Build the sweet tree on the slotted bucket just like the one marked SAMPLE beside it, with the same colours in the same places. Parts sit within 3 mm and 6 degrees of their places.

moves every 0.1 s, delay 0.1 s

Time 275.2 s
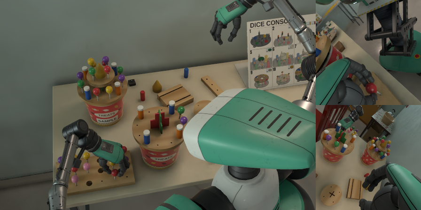C547 R561690511500600500402500480022t515528625i524565626m507565626r490540566l478540559e634691474 L465762422500600500400500506019t515469624i524435625m506436625r490460564l479461558e443712345

L500495500i499506498m500506498r500500497
L500487500r500500497l501500497
L500476500500499500500l500500498
L500467499500496500500i499506499r500500497l500500498e500486497
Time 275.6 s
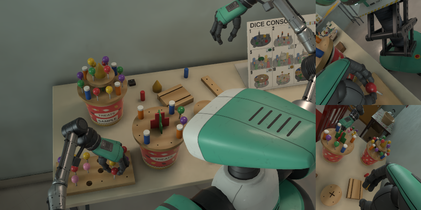C547 R561690511500600500402500480022t515528625i524565626m507565626r490540566l478540559e634691474 L465758422500600500400500506018t515469624i524436625m506436625r490460561l479461555e443711345

L500459499500492500500r500499497l500500498e500483494
L500451499500489500500e500481493
L501447499499487500500r500499498l500499498e500481494
L501443501499486500500
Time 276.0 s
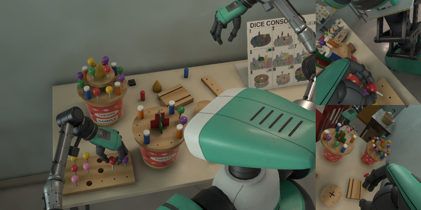C547 R561690511500600500402500480022t515528625i524565626m507565626r490540566l478540559e634690474 L465742422500600500400500495018t515469624i524436625m506436625r490459558l479460553e443706343

L505446507500485500500
L513452515500484500500r500499499l500499499
L523465526500483500500e504482515
L531480535500484500500e505484523
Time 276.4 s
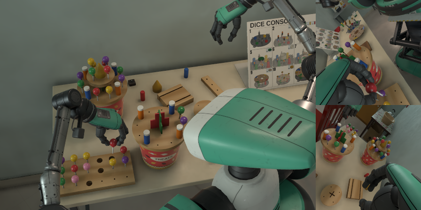C547 R561690511500600500402500480022t515528625i524565626m507565626r490540566l478540559e634690474 L469720427500600500404500471018t515469624i524436625m506436625r490458557l478459551e444697345

L535493541500485500500r499499499e506488527
L536499543500486500500e507493530
L536498544501486500500e510490532
L537499544501486500500e512489531
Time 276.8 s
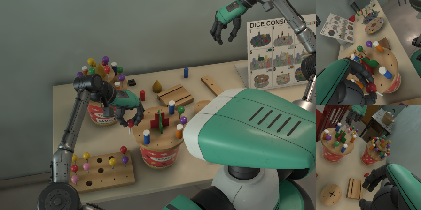C547 R561690511500600500402500480022t515528625i524565626m507565626r490540566l478540559e634691474 L483718444500600499412499452018t515469624i524436625m506436625r490457556l478459551e447692358

L537499543501485500500
L537500543501485500500
L534499542501486501500
L532500538501488501500e520487529
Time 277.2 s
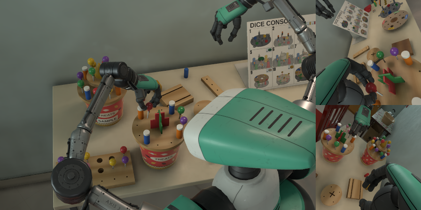C547 R561690511500600500402500480022t515528625i524565626m507565626r490540566l478540559e634690474 L497717461500600499423499436018t515469624i524436625m506436625r490457556l478459551e454688371

L526503530502490500500
L517507520502493500500
L508509511
hold
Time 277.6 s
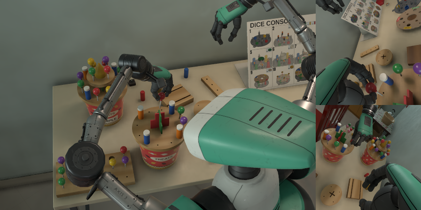C547 R561690511500600500402500480022t515528625i524565626m507565626r490540566l478540559e634691474 L505719471500600500430500428018t515469624i524436625m506436625r490457556l478459551e458686378

hold
hold
hold
L500501499500500499500
L499503499501500496500
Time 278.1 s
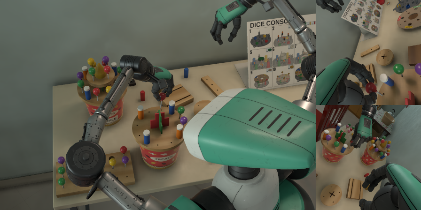C547 R561690511500600500402500480022t515528625i524565626m507565626r490540566l478540559e634691474 L505720471500600500430500428018t515469624i524436625m506436625r490457556l478459551e458686378

L498504499502500494500
L497504499502500493500
L498504499502500495500
L499504500501500497500
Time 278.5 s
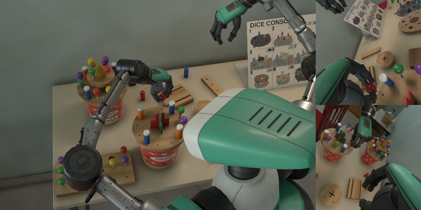C547 R561690511500600500402500480022t515528625i524565626m507565626r490540566l478540559e634691474 L505721471508600502431507428018t515469624i524436625m506436625r490457556l478459551e456690376

L501504501
L501504502
L501505502
L500505501
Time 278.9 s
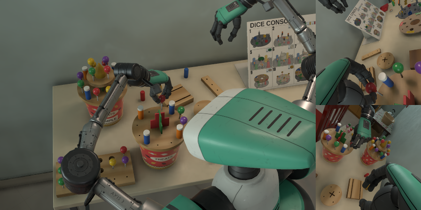C547 R561690511500600500402500480022t515528625i524565626m507565626r490540566l478540559e634691474 L505723471509600503431509428018t515469624i524436625m506436625r490457556l478459551e455691377

L500506499
L500505498
L500504498
hold
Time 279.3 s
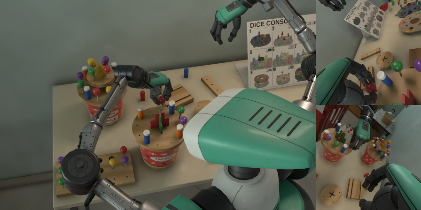C547 R561690511500600500402500480022t515528625i524565626m507565626r490540566l478540559e634691474 L505725471509600503431509428018t515468624i524436625m506436625r490457556l478459551e455692376

hold
hold
Lt501489497i499507498r500499500
Lt500495499i499504499m500503499
Lt500500499i500500501m500501500r500501500
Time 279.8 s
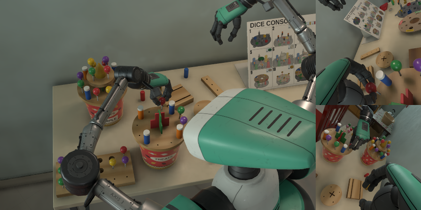C547 R561690511500600500402500480022t515528625i524565626m507565626r490540566l478540559e634691474 L505726471509600503431509428018t515469624i524436625m506436625r490457556l478459551e455692376

Lt500501500i500499500m500499500r500501500
Lt500501500i500498500m500498500
Lt500501500i500497499m500497500
Lt500502500i500497500m500497500
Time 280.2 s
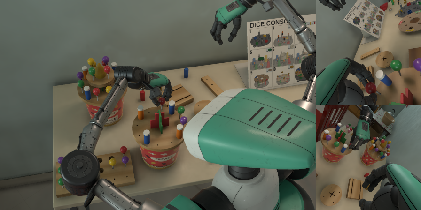C547 R561690511500600500402500480022t515528625i524565626m507565626r490540566l478540559e634691474 L505726471509600503431509428022t515471624i524434625m506435625r490458556l478459551e455692376

Lt500505500i500496500m500496500r500500503l500500502
Lr500501504l500501503
Lt500504500m500497500r500503504l501502506
Lr500501506
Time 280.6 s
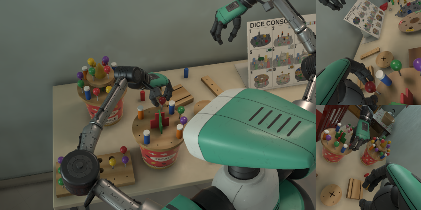C547 R561690511500600500402500480022t515528625i524565626m507565626r490540566l478540559e634691474 L505726471509600503431509428030t515475624i524430625m506430625r490459559l478459554e455692376

Ll500500503
Ll500500502
L500493500r500500502
L500482500e503490500
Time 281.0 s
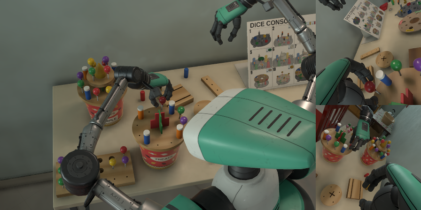C547 R561690511500600500402500480022t515528625i524565626m507565626r490540566l478540559e634691474 L505726471509600503431509428033t515477624i524430625m506429625r490459564l478460558e455692376

L499468500500499500500l501500501e506483502
L497456499499499501500r500500501e508479501
L485464498499499502500e504486497
L467490495499498502500e495499491
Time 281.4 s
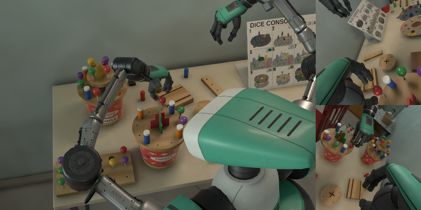C547 R561690511500600500402500480022t515528625i524565626m507565626r490540566l478540559e634691474 L504712471509600503431508428033t515477624i524430625m506429625r490460566l479461559e457685376

L452515493e487511485
L447527492500498501500e485515484
L448531490499499502500
L450532489499499502500
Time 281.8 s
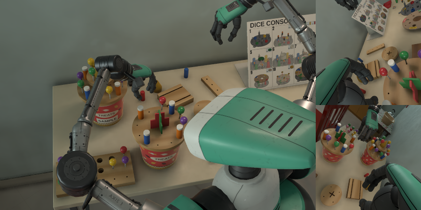C547 R561690511500600500402500480022t515528625i524565626m507565626r490540566l478540559e634691474 L485718468507600502433506426033t515477624i524430625m506429625r490460566l479461559e452691370

L452531486499499502500
L453532482500498502500e488516478
L455532477500498502500e488515475
L456532474499498502500e490513473
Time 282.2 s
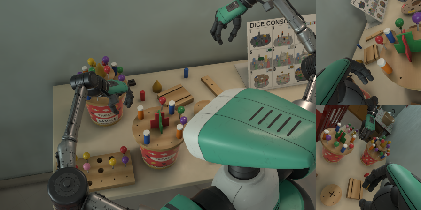C547 R561690511500600500402500480022t515528625i524565626m507565626r490540566l478540559e634690474 L466731462504600502434504425033t515477624i524430625m506429625r490460566l479461559e447698361

L458533471e491515471
L460531469499499502500e492513470
L464532467499499502500e493514471
L466528469e495512473
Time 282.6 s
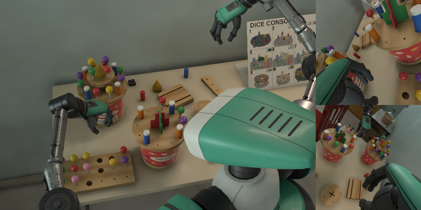C547 R561690511500600500402500480022t515528625i524565626m507565626r490540566l478540559e634691474 L449744449502600501436501423033t515477624i524430625m506429625r490460566l479461559e444704350

L471523474500499501500e497509478
L478518480
L486511487499499501500
hold
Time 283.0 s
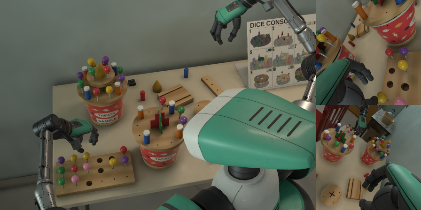C547 R561690511500600500402500480022t515528625i524565626m507565626r490540566l478540559e634690474 L439753440500600501437501423033t515477624i524430625m506429625r490460566l479461559e443707343

hold
hold
hold
L501509500
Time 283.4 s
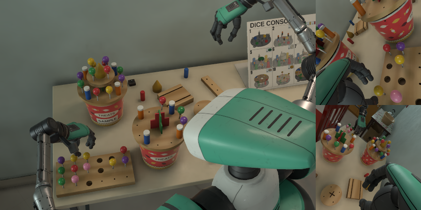C547 R561690511500600500402500480022t515528625i524565626m507565626r490540566l478540559e634690474 L438754439500600500437500422033t515477624i524430625m506429625r490460566l479461559e443707343

L502519501
L502524501
L502519501
L501511500501500500500
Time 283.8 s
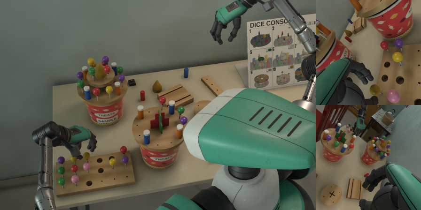C547 R561690511500600500402500480022t515528625i524565626m507565626r490540566l478540559e634691474 L438761439500600499437500422033t515477624i524430625m506429625r490460566l479461559e443710343

L501504499
hold
hold
hold
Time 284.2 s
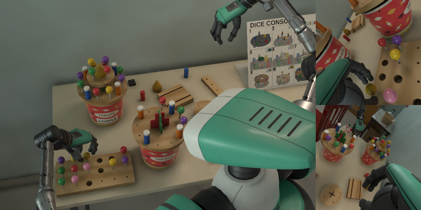C547 R561690511500600500402500480022t515528625i524565626m507565626r490540566l478540559e634690474 L439763439500600500437500422033t515477624i524430625m506429625r490460566l479461559e443710342

Lt500497500i500505500m500504500
hold
Li500505500m500504500
Lt500497500i500505500m500504500
Lm500504500
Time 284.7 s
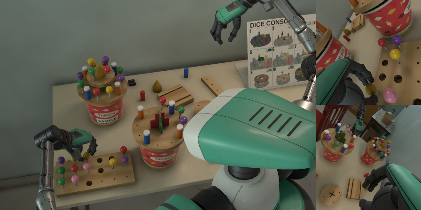C547 R561690511500600500402500480022t515528625i524565626m507565626r490540566l478540559e634690474 L438763439500600500437500422024t515473624i524436625m506434625r490460566l479461559e443710342

Lt500497500m500504500
L500500500t500502500i500501500m500500501
Lt500497499i499502499m500500499r500500499
Lt500495499i499503499m500501499r500500497l500500497
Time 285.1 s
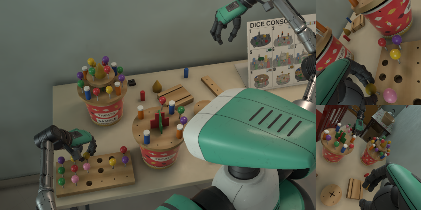C547 R561690511500600500402500480022t515528625i524565626m507565626r490540566l478540559e634690474 L438763439500600500437500422021t515473624i524438625m506436625r490460566l479461559e443710342

Lt501494499i500504499m500502499
L500495500r500500497
L500486500t501494499i500505499m500503499r500500497l501500498
L504478497500502500500t501493499i499505499l501499498
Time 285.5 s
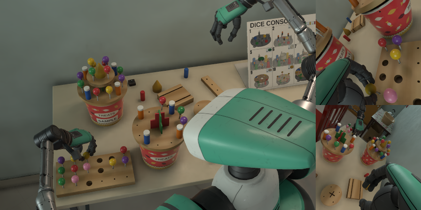C547 R561690511500600500402500480022t515528625i524565626m507565626r490540566l478540559e634691474 L438761439500600500437500422019t515471624i524439625m506437625r490460562l479461556e443710342

L512474490500506500500t501492499m500503499r500500497l501499498e500488492
L523473482500511500500t501491498i499506498m500504499l500500498
L533473475500515500500r500499497l500500498
L539476470499518500500t501489497i499507498m499505498l500500498
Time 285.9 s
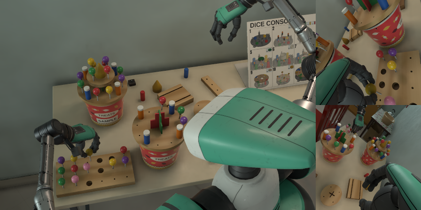C547 R561690511500600500402500480022t515528625i524565626m507565626r490540566l478540559e634690474 L446750433500600501428500431018t515471624i524439625m507438625r490460559l479460553e443706337

L541475469499519500500t501488497m499505498r500499498l500499498
L543475470499520499500t501487496i498508498m500506498r500499498e501492486
L545473474499521499500l500499499e501490492
L547473480499522499500r500499499
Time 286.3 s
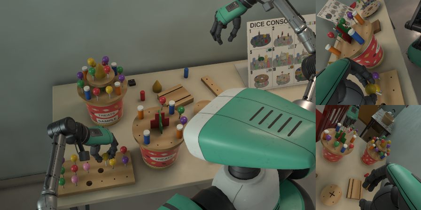C547 R561690511500600500402500480022t515528625i524565626m507565626r490540566l478540559e634690474 L463740422499600500412500453017t515471624i524439626m507438625r490458557l478459551e443703331

L549472487499523499500t502488497i499507498m499505498r499499499
L550472496499522499500t502489497r499498499
L550472504499522500500e501487535
L549473512499522500500t501490498m500504499e504483544
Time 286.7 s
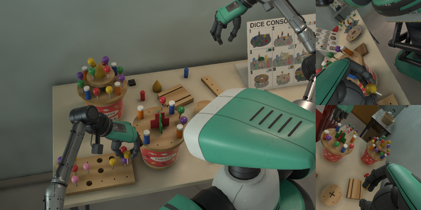C547 R561690511500600500402500480022t515528625i524565626m507565626r490540566l478540559e634690474 L483729419500600500402500482017t515471624i524439626m506438625r490457556l478458551e443699340

L548474519500521500500i498506498
L547474524500520499500
L546475525500519499500t501491498
L543479524500519500500t501492498i499505498m500503499e522486553
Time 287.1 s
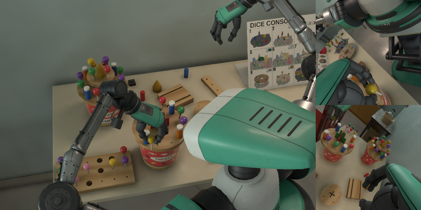C547 R561690511500600500402500480022t515528625i524565626m507565626r490540566l478540559e634690474 L502719428500600500401500510018t515471624i523439626m506438625r490457556l478458551e448693361

L539486522500519500500m500502499e524487546
L528498516500516500500t501493498
L514511507500510500500r500500501
L503515501500504500500t501491498m500503499
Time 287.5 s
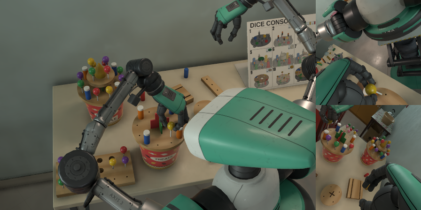C547 R562690511500600500402500480022t515528625i524565626m507565626r490540566l478540559e634690474 L513717435499600500405500531018t515472624i523439625m506438625r490457556l478458551e455691376

L499509499t501492498
Lt501491498
Lr500500499
hold
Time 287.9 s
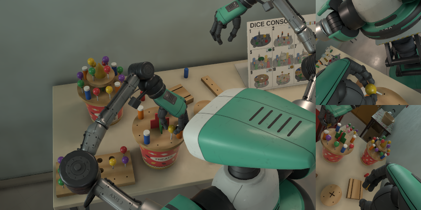C547 R561690511500600500402500480022t515528625i524565626m507565626r490540566l478540559e634690474 L513720435500600499405500532018t515471624i523439625m506438625r490457557l478458551e455692376

hold
L499502499500500499500
L498504499499500499500
L498505499498500500500
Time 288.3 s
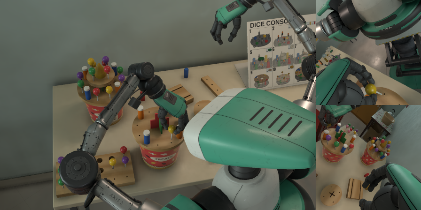C547 R561690511500600500402500480022t515528625i524565626m507565626r490540566l478540559e634690474 L513720435500600499405501532018t515471624i523439625m506438625r490457556l478459551e455693376

L499504499497500500500
L500504499
L501504500
L502505500
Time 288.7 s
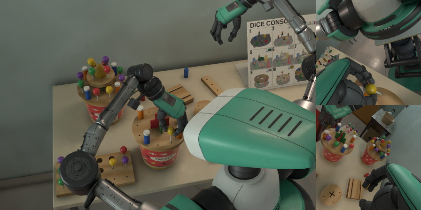C547 R561690511500600500402500480022t515528625i524565626m507565626r490540566l478540559e634690474 L513722435501600496405502532018t515471624i523439625m506438625r490457556l478459551e455694376

L502505501
L501505500
L500504500
L500505499
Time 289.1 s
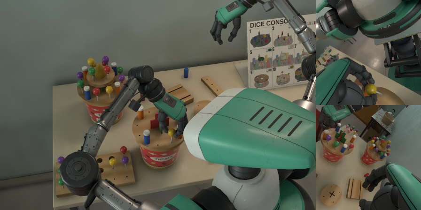C547 R561690511500600500402500480022t515528625i524565626m507565626r490540566l478540559e634690474 L513724435500600496405502532018t515471624i523439625m506438625r490457556l478459551e455695377

L499504499
L499503499
hold
hold
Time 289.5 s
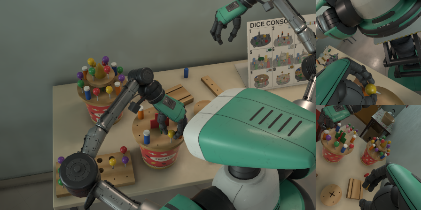C547 R561690511500600500402500480022t515528625i524565626m507565626r490540566l478540559e634690474 L513726435500600496405502532019t515472624i524439625m506438625r490457556l478459551e454696376

hold
Lt500496499i500502499m500502499
Lt500499500i500501500m500501500
Lt500501500i500499500m500499500
Lt500502500i500498500m500498500
Lt500502500i500497500m500497500
Lt500503500i500497500m500497500
Lt500504500i500493500m500494500r500502503l500500502
Lt500503500r500503504l500501503
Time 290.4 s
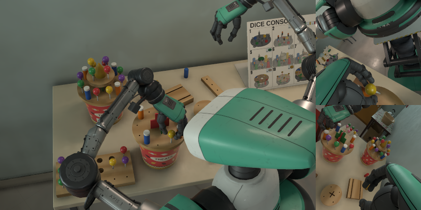C547 R561690511500600500402500480022t515528625i524565626m507565626r490540566l478540559e634690474 L513726435500600496405502532026t515475624i524435625m506434625r490457556l478459551e454695376

Lm500496500r500502507l501502506
hold
Lr500500504l500500503
Lr500500502l500500502
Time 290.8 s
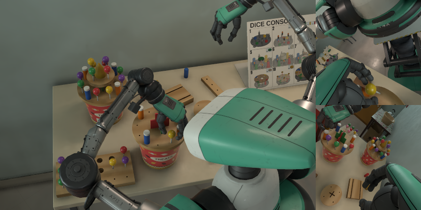C547 R561690511500600500402500480022t515528625i524565626m507565626r490540566l478540559e634690474 L513726435500600496405502532033t514477624i524430625m506430625r490460563l479461557e454695376

L500493499r500500502l500500502e501494500
L501483499e502488499
L494476500500494500500r500500501
L482475500500484500500
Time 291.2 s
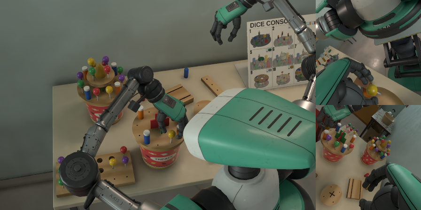C547 R561690511500600500402500480022t515528625i524565626m507565626r490540566l478540559e634691474 L513722434500600496405502532033t514477624i524430625m506429625r490460566l478460559e455692376

L465483499501475500500
L452496498501471500500
L444505498501470501500e481505454
L441509498500469501500e485504456
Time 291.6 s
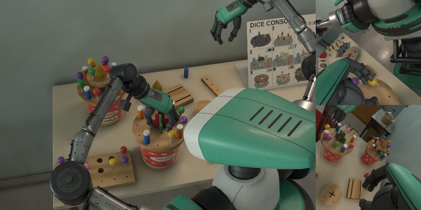C547 R561690511500600500402500480022t515528625i524565626m507565626r490540566l478540559e634691474 L498717434502600497400502498033t514477624i524430625m506429625r490460566l478460559e448692361

L442508498501469501500e489503459
L443508498501470501500e492504463
L447512498501471501500
L454518498501471501500
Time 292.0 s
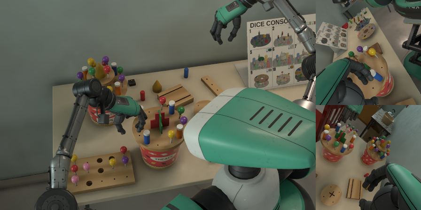C547 R561690511500600500402500480022t515528625i524565626m507565626r490540566l478540559e634690474 L475720433501600499410501457033t514477624i524430625m506429625r490460566l478460559e444694345

L466523499500472501500
L479527499500476501500
L490529499501480501500
L497529499501483501500
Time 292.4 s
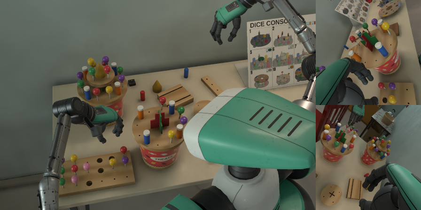C547 R561690511500600500402500480022t515528625i524565626m507565626r490540566l478540559e634690474 L462730433501600499431500428033t514477624i524430625m506429625r490460566l478460559e443698335

L500528500501485500500e500506485
L500529500500486500500e500505487
L500528500500485500500e501503489
L500528500500485501500
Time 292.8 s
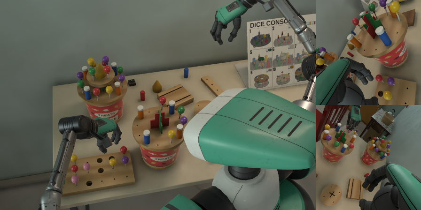C547 R561690511500600500402500480022t515528625i524565626m507565626r490540566l478540559e634691474 L462742432501600500448500415033t514477624i524430625m506429625r490460566l478460559e444701330

L501525499501486501500
L502526498500488500500
L501518500500491500500
hold
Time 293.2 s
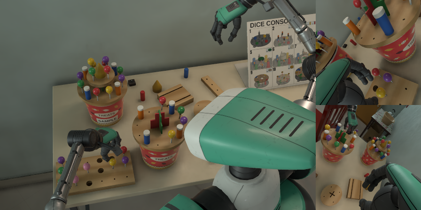C547 R561690511500600500402500480022t515528625i524565626m507565626r490540566l478540559e634690474 L462752432501600500465500406033t514477624i524430625m506429625r490460566l478460559e444703328

L500502500
hold
hold
L500509500501499500500
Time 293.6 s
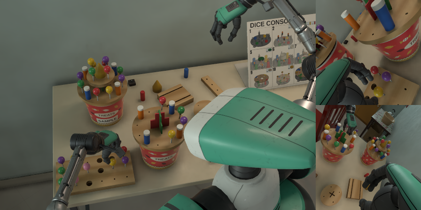C547 R561690511500600500402500480022t515528625i524565626m507565626r490540566l478540559e634690474 L462754432500600500467500406033t514477624i524430625m506429625r490460566l478460559e444703327

L500518500
L500522499
L500518500
L500511500
